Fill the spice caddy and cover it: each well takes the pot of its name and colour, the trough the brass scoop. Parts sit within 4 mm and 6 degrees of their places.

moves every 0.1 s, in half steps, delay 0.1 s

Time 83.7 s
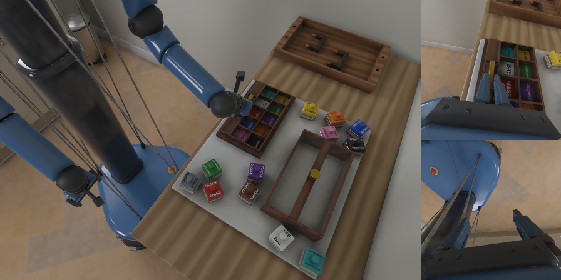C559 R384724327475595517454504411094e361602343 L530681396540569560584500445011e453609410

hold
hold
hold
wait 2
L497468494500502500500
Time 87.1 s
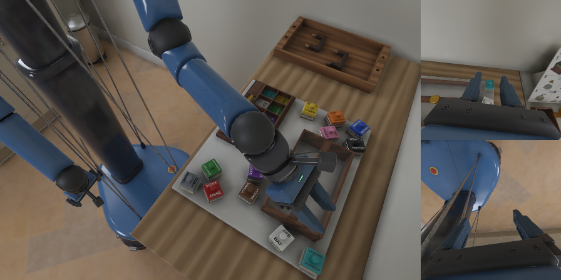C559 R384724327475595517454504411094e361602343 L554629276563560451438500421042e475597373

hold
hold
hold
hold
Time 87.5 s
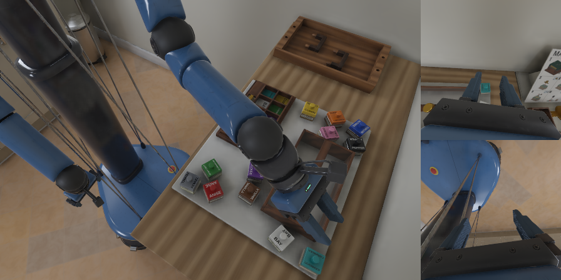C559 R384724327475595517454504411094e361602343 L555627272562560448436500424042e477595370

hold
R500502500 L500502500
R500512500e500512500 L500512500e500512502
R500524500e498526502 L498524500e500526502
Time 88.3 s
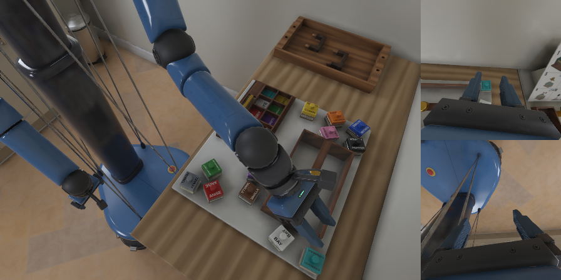C559 R384733327476595517454504411094e362610343 L555637272561560448436500424042e477602370

R500538500e500540500 L500540500e500540500
R500538500e500540502 L500536500e500540500
R498540500e500540500 L500538500e500540500
R500540500e500540500 L500538500e500540500
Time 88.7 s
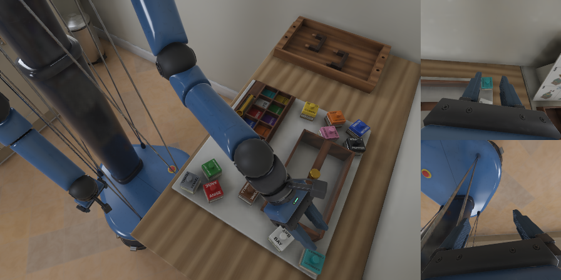C559 R384743327475595517454504411094e362619342 L555647272562560448436500424042e477611370

R500538500e498540500 L500538500e500540502
R500538500e498540500 L500538500e500542502
R500540500e498540500 L500540500e500542502
R500542500e500542500 L500542500e500542502
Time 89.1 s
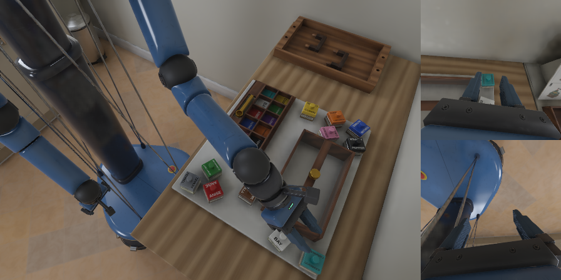C559 R384752327475595517454504411094e362628342 L555655272562560448436500424042e477620370

R500540500e500540500 L500540500e500542500
R500538500e498540500 L500538500e500540500
R500532500e494538505 L500532500e500540502
R500522500e491530507 L500522500e500536502
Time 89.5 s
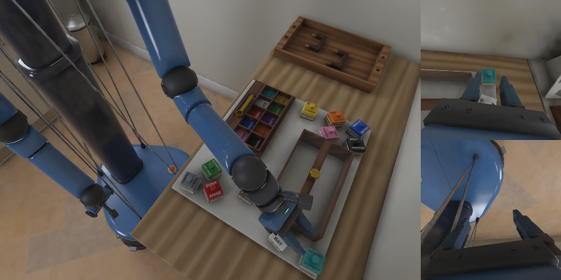C559 R384761327475595517454504411094e362637342 L555665272562560448436500424042e477629370

hold
hold
hold
R500502500
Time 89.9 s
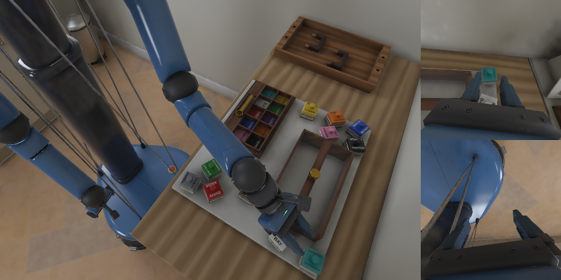C559 R384763327475595517454504411094e361641343 L555666272562559448436500424042e477634370

hold
L502502498
L513514489
L530528475500502502500
L538536471
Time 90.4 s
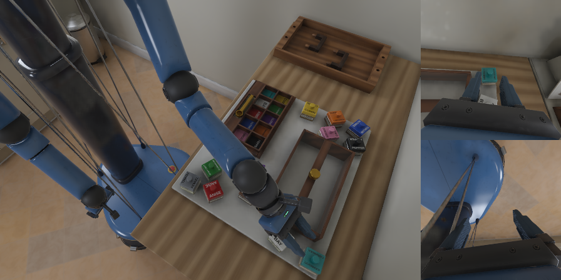C559 R384763327476595517454504411094e361641343 L556667271562560448436500424042e478633369

L536536471
L526530478
L519522484500500500460
L511516491500500500460
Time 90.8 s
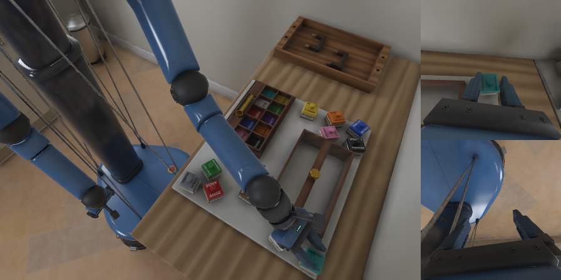C559 R384763327475595517454504411094e361641343 L564675265561560448435500424042e485624361

L506510495500500500460
L502506498
L502500498500500500471
L500500500
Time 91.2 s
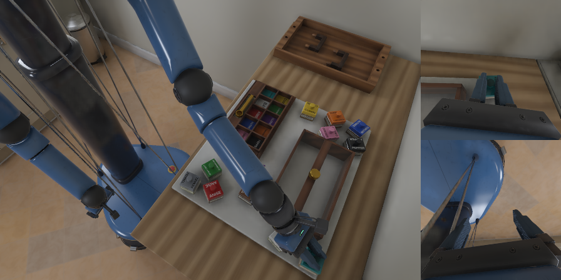C559 R384763327475595517454504411094e361641343 L566678263561560448435500424017e487621358

hold
hold
hold
L500474500
L500446502
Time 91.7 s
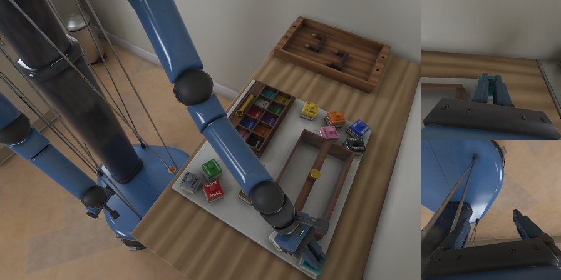C559 R384763327475595517454504411094e361641343 L566678263561560448435500424017e487621358

L499422514500496500500
L499414532500490500500
L497432562498484500500
L496462591500478498500
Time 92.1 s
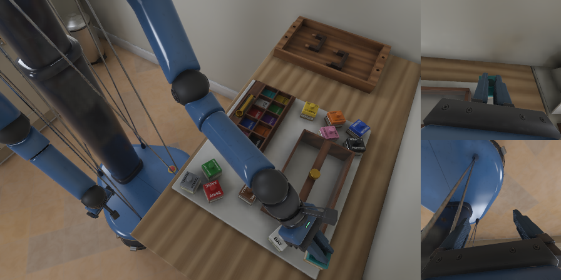C559 R384763327475595517454504411094e361641343 L566663267562560450438500422017e484626362

L497484605500474498500
L497494609500470500500
L498500611500466500500
L496502611500464500500
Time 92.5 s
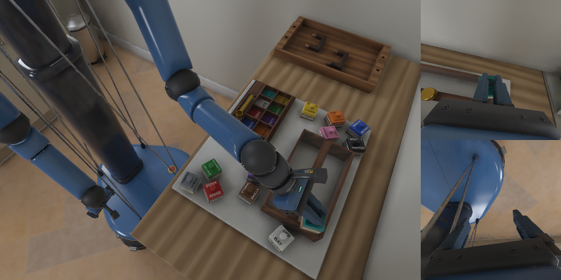C559 R384763327475595517454504411094e361641343 L564657288570560462453499412017e477636375

L496502611500464500500
L496502611502464498500
L497500609502462498500
L497500605500462500500
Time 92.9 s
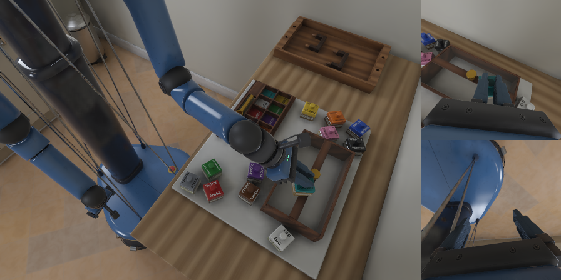C559 R384763327475595517454504411094e361641343 L563657313578560482478500403017e470642385

L495502603500462500500
L495502603500462500500
L497502603500462500500
L495502603502462500500
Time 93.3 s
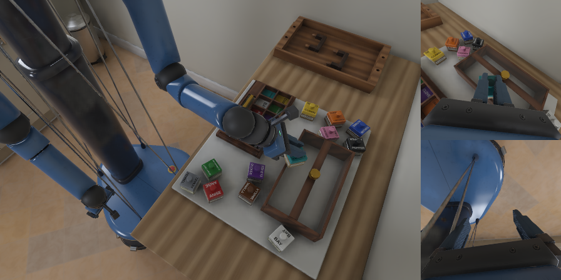C559 R384763327475595517454504411094e361641343 L561658335580560504505499400017e466644393

L495502605502462500500
L495502607500464500500
L495502609500464498500
L494502611502464498500
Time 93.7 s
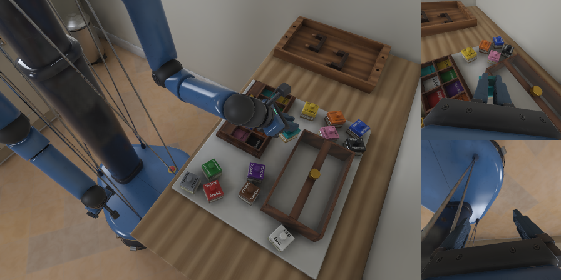C559 R384763327475595517454504411094e361641343 L560658358575561525532499405017e463646399

L492500611502464500500
L492500611500466500500
L493500609500468500500
L493502609502470500500
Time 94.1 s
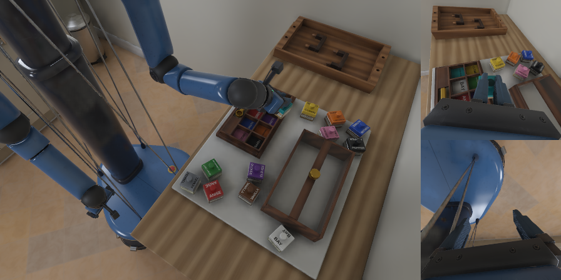C559 R384763327475595517454504411094e361641343 L558658383566560544556499417017e459647405

L493502607502474500500
L493502599502478500500
L495500579500486500500
L497500556
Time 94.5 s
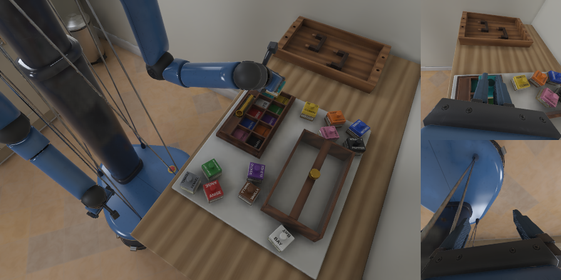C559 R384763327475595517454504411094e361641343 L556659406556560557571500430017e456647409

L499498530
hold
hold
hold
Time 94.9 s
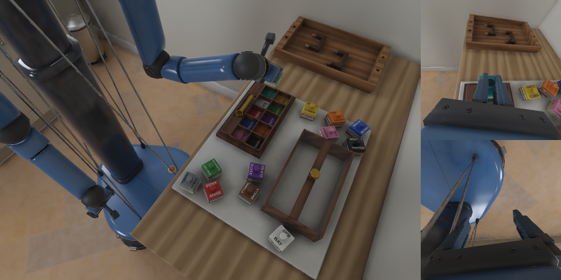C559 R384763327475595517454504411094e361641343 L555659414555560558573500431017e453648410

hold
hold
L500522500
L500544498502500500500
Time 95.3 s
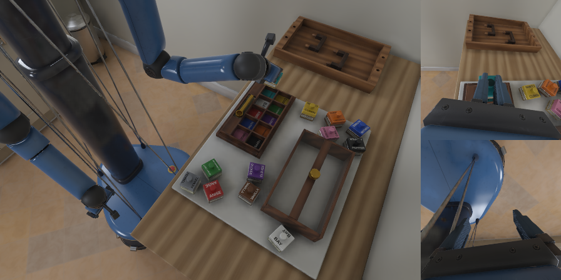C559 R384763327475595517454504411094e361641343 L556659414555560558573499431017e453648410

L500548498
L500544500
L498540500
L498534500
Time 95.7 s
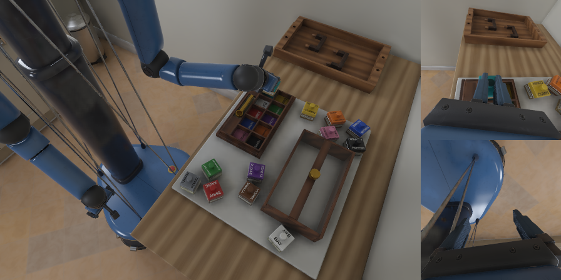C559 R384763327475595517454504411094e361641343 L556670414555560559573500432017e451648411

L500524500
L500518500500500500526
L500512500
hold
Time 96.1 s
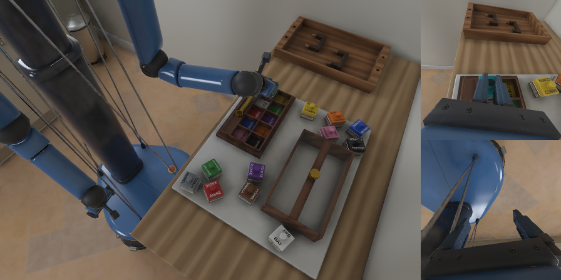C559 R384763327475595517454504411094e361641343 L555675414555560559573500432018e451648412

hold
hold
hold
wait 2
L499470492500502500500
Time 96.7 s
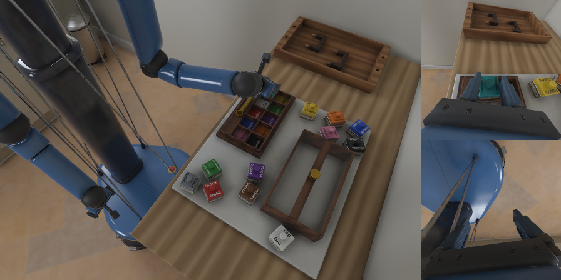C559 R384763327475595517454504411094e361641343 L555675414555560559573500431043e450648412

L504446480498508500500
L524452458498520502500
L543470442498530504500
L551488437496534504500
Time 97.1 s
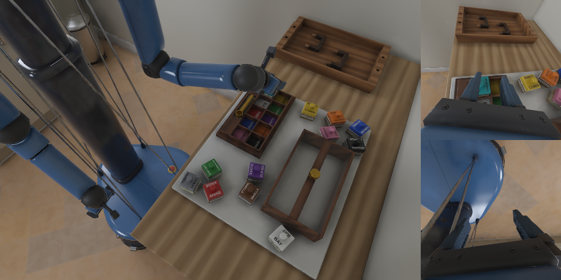C559 R384763327476595517454504411094e361641343 L559666407560561552565500424043e452648411

L551498439496536504500
L551502439498536502500
L549504442498534502500
L543502446496528502500
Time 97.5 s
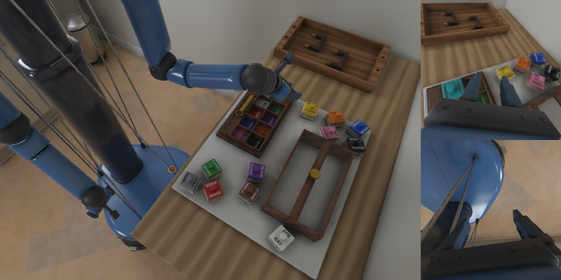C559 R384763327475595517454504411094e361641343 L571666393570564533542500409043e459647408

L536502457498520502500
L520500476500510502500
L505500492
L500500500
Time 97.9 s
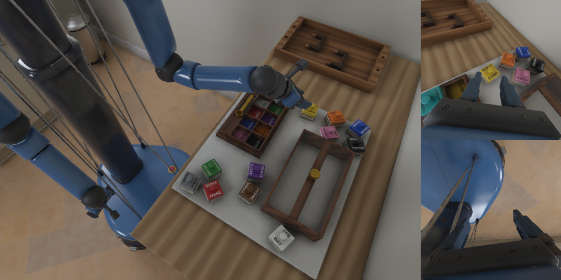C559 R384763327475595517454504411094e361641343 L577666386572565524531500405043e464646405

hold
hold
hold
L521514506
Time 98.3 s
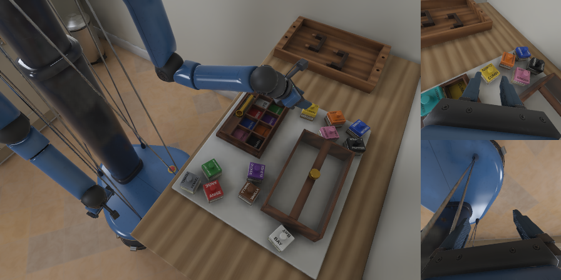C559 R384763327475595517454504411094e361641343 L577666386572565524531500405043e464646405

L541530512498502500500
L550534516
L545534514500500498500
L533530511
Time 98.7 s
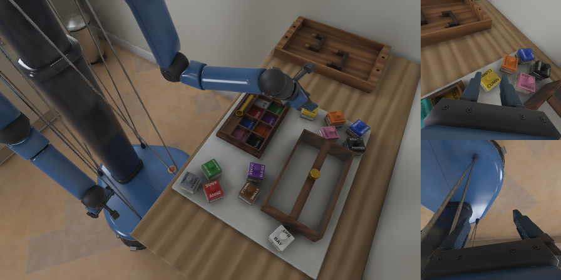C559 R384763327475595517454504411094e361641343 L586673389572565523531499405043e469646404

L523522508500500500460
L512514505500500500460
L508508501500500500460
L504504502500500500466
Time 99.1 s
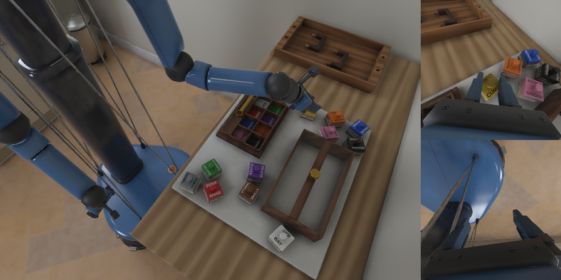C559 R384763327475595517454504411094e361641343 L590677390573565523531500405027e472645404

hold
hold
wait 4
L498478500
L498450500
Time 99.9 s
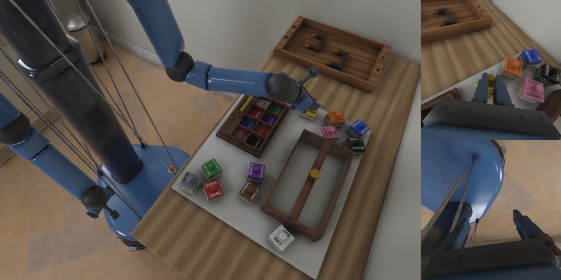C559 R384763327475595517454504411094e361641343 L591677390572565523531500405017e473645404

L496422502500502500500
L489412509500504500500
L464432525500508500500
L437464542500510500500
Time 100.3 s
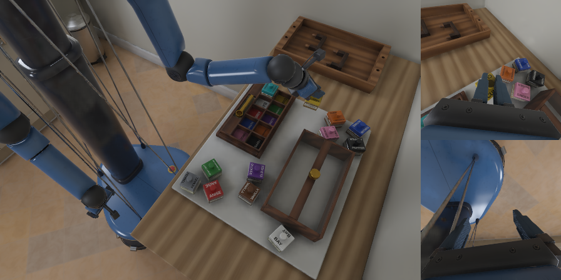C559 R384763327475595517454504411094e361641343 L588661392573565521528499404017e473644404

L424486551500510498500
L424498551500510498500
L439504539500508500500
L458504528
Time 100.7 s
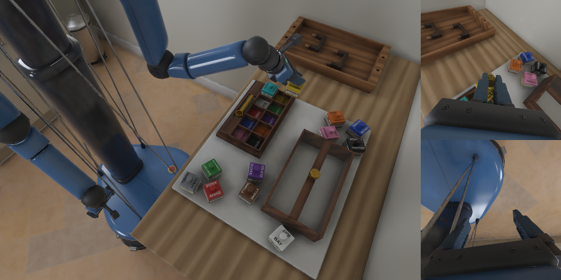C559 R384763327476595517454504411094e361641343 L572658402575565515520499402017e457647410

L479502514
hold
hold
L500500500
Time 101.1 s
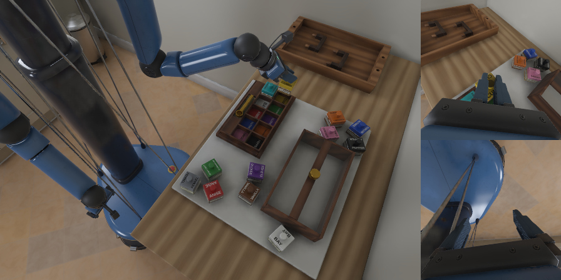C559 R384763327475595517454504411094e361641343 L568659405575565515520499402017e450648412

hold
L500510500
L500532502
L500546502500502500500
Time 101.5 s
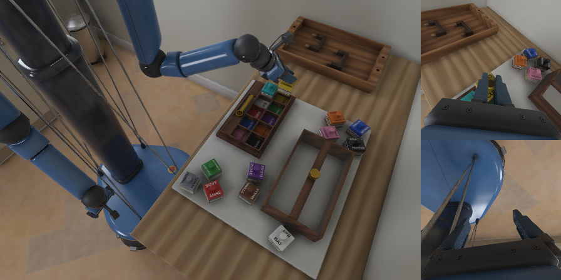C559 R384763327475595517454504411094e361641343 L568661405575565515520499402017e450648412

L500546500
L498542500
L498536500
L500528500
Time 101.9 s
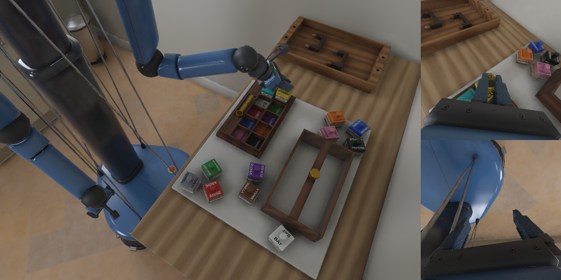C559 R384763327475595517454504411094e361641343 L568671405575565514519499402017e447648412

L500520500
L500514500500500500526
L500508500
hold
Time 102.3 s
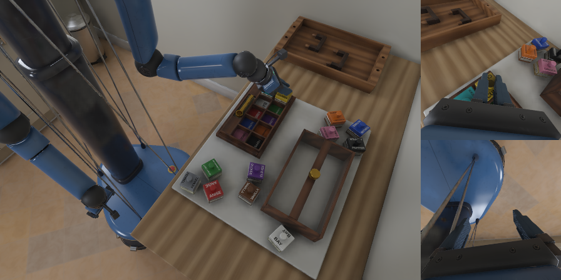C559 R384763327475595517454504411094e361641343 L568675405575565514519499402017e447647412

hold
hold
hold
hold
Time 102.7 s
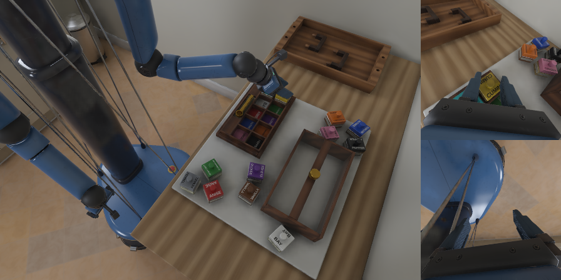C559 R384763327475595517454504411094e361641343 L568675405575565514519499402043e446647412

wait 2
L496474496
L497452490500498500500
L519454470502494498500
L546466452502490498500
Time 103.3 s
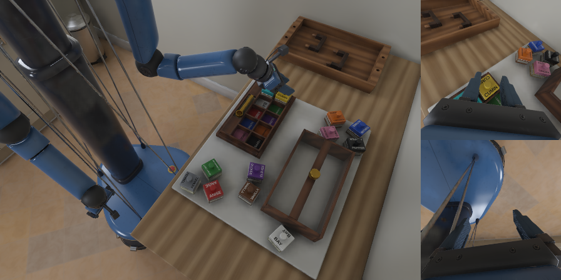C559 R384763327476595517454504411094e361641343 L568669403575565515520499402043e447648412

L561482440500486500500
L565496438500484500500
L565502438502484498500
L563500440502484498500
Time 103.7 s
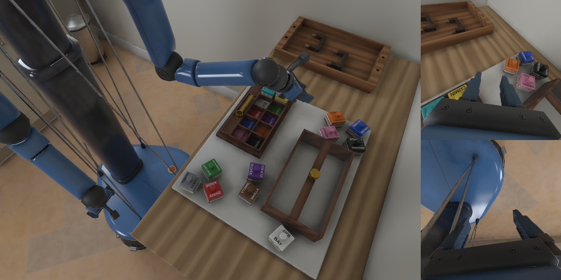C559 R384763327475595517454504411094e361641343 L582666390573564524531500405043e464647407

L561500440500486498500
L557500445500488498500
L546502456500492500500
L533502467500494500500
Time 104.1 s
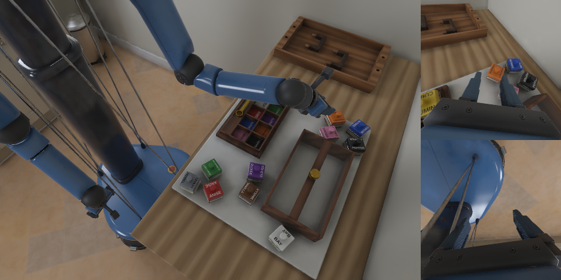C559 R384763327475595517454504411094e361641343 L595666378571562532541500409043e481641396

L517500483
hold
hold
hold
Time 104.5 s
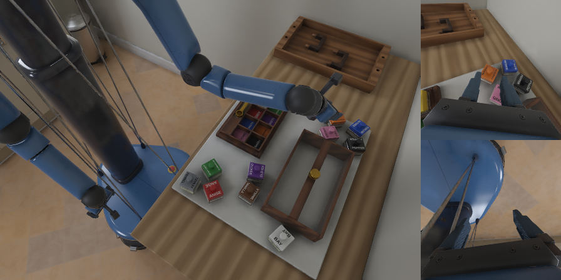C559 R384763327475595517454504411094e361641343 L598666375571562533542500409043e487638392

hold
L521514510
L542530518
L546536520
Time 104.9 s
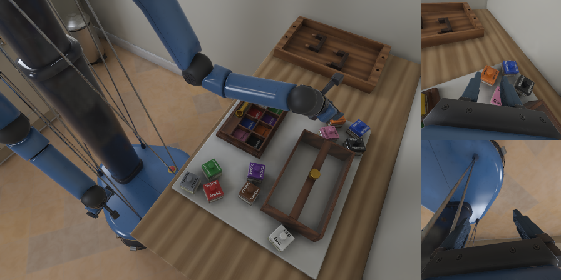C559 R384763327476595517454504411094e361641343 L602668376571562533542500409043e488638393

L542534520498502500500
L531528515
L521522510500500500460
L513516507500500500460
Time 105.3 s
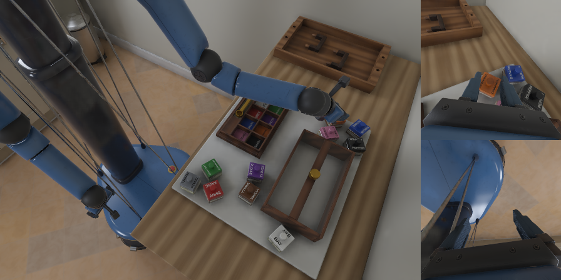C559 R384763327475595517454504411094e361641343 L610676380571563533542500409043e494634393

L508508503500500498460
L504504502
hold
L500500500500500502469
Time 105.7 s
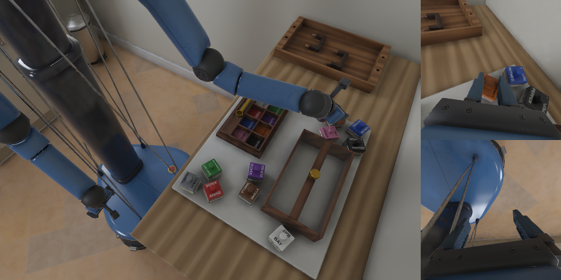C559 R384763327475595517454504411094e361641343 L612678381571562533542500409024e496633393

hold
hold
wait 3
L498472500
L496444500500502500500
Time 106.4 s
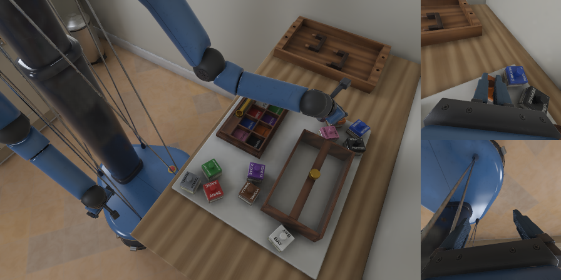C559 R384763327475595517454504411094e361641343 L612678381571563533542500409016e497633392

L486422497500506500500
L470414497500510498500
L439434489500518498500
L412462486502526500500
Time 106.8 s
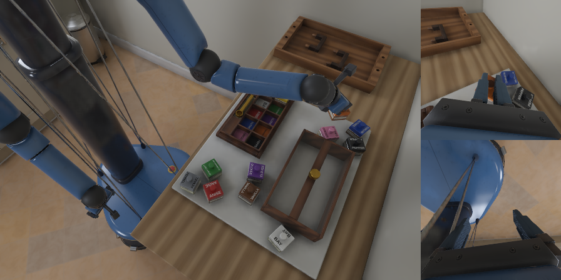C559 R384763327475595517454504411094e361641343 L608662380572563529538499407016e492636394

L400484483502532500500
L398496481500534500500
L398502481500536500500
L400504483500536500500
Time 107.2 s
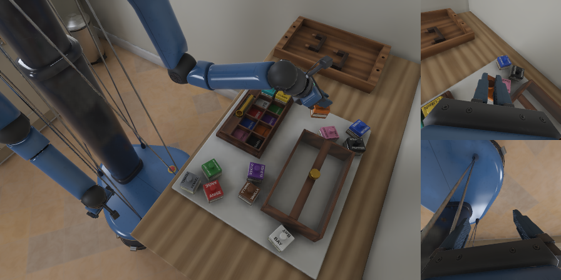C559 R384763327475595517454504411094e361641343 L587657376577563512516500401016e473644401

L398504481500536500500
L394504479500536500500
L396504481500532500500
L400504483500526500500
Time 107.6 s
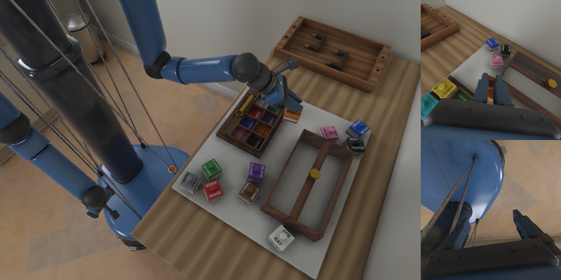C559 R384763327475595517454504411094e361641343 L564658372578562491488500401016e451648411

L418504485498520500500
L443504489498512500500
L471502494
L492502499
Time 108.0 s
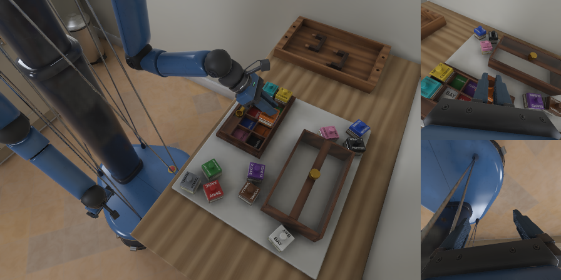C559 R384763327476595517454504411094e361641343 L546658369576562479474500404016e437646420

hold
hold
L500522500
L500542498502500502500
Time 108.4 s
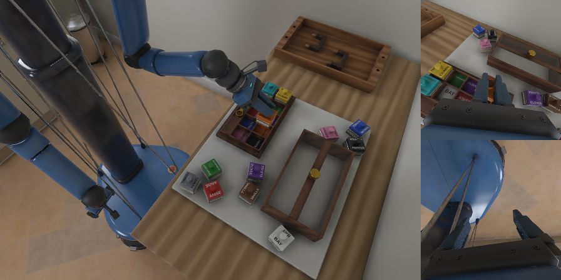C559 R384763327475595517454504411094e361641343 L545659368575562479473500404016e436646421

L500548498
L500546500
L498540502
L498532500
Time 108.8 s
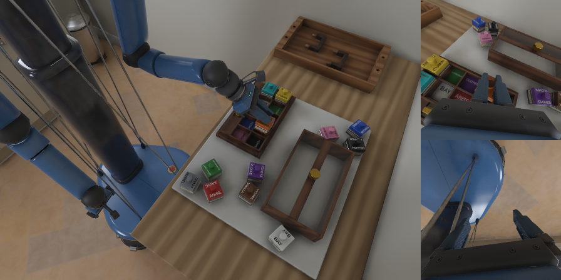C559 R384763327475595517454504411094e361641343 L546669368575563479473500404016e435646422

L500526500
L500518500500500500526
L500510500
L500504500
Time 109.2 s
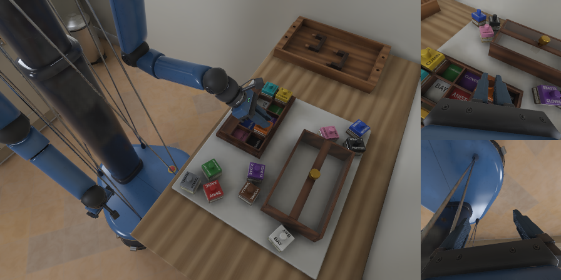C559 R384763327475595517454504411094e361641343 L545675368575563480473500404016e434645422

hold
hold
hold
hold
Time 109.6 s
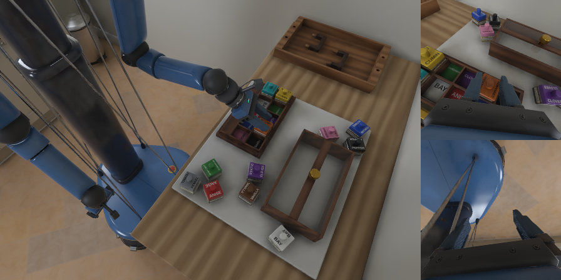C559 R384763327475595517454504411094e361641343 L545675368575563480473500404042e434645422

hold
hold
L492472497
L483448489500496500500
L471452464500488502500
